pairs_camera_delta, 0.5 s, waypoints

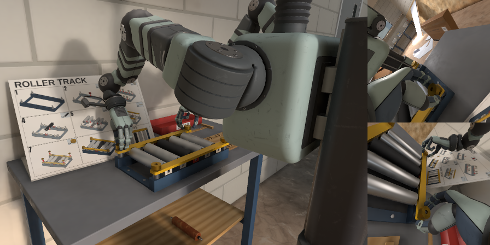R 17 14 986, -2 96 28, -98 4 -21, 36, tips 13 15 104, 20 64 105, 5 64 105, -9 34 55. L -198 69 784, -3 96 29, -59 -25 77, 26, tips 13 -21 104, 20 -60 105, 5 -58 105, -8 -34 51. Base. Camera 375, 2 -96 -29

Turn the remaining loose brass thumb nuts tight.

R: position x=+0 y=+0 z=-1 grip=+1 thumb thumb_x=-1 thumb_y=-1 thumb_z=+0 index index_x=+0 index_y=+1 index_z=+0 middle middle_x=+0 middle_y=+0 middle_z=+0 ring ring_x=+0 ring_y=+0 ring_z=+0 | L: position x=+0 y=+0 z=-1 rotation rx=+0.4 ry=-23.0 rz=-7.1 grip=+11 thumb thumb_x=+1 thumb_y=+6 thumb_z=+0 index index_x=+0 index_y=-5 index_z=+0 middle middle_x=+0 middle_y=-6 middle_z=-1 ring ring_x=+0 ring_y=+0 ring_z=+4 | base forward=+0 left=+0 turn_left=+0.0
